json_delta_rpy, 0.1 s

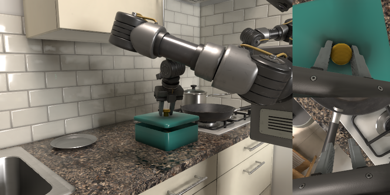R 410 -336 176, 0 0 -100, 92 -39 0, 28. L 517 134 126, 37 -19 -91, -45 -89 0, 34. Camera -179 844 324, 75 -65 -13, -66 -75 -2

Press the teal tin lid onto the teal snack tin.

{"left": {"position": {"x": 0.4, "y": -0.2, "z": -5.5}, "grip": 0.00}}
